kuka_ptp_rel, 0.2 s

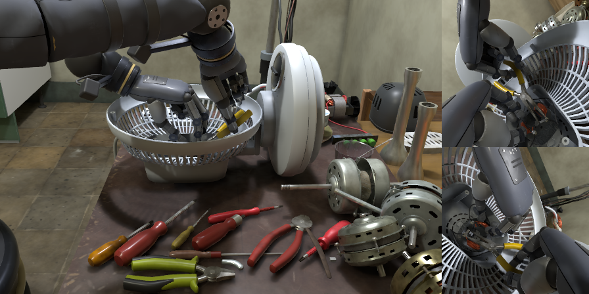R joints 79 5 -75 44 89 -63 -71, 704 9 108, 36 -12 -92, -8 98 -16, 0, tips 15 37 124, 16 57 126, 6 45 63, -10 43 56, -22 42 51. L joints 93 19 -123 98 -159 66 -70, 631 54 60, 37 4 -93, -93 3 -37, 12, tips 15 -33 124, 23 -60 126, 7 -60 125, -10 -40 66, -21 -39 59. Torso joints 350. Camera 666 -646 396, 3 89 -45, 100 -2 2

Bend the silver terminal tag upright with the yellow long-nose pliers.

L: PTP_REL {A1 -0.55, A2 -0.31, A3 -0.04, A4 0.44, A5 -0.35, A6 1.44, A7 0.86}
L: GRIP(11.9)
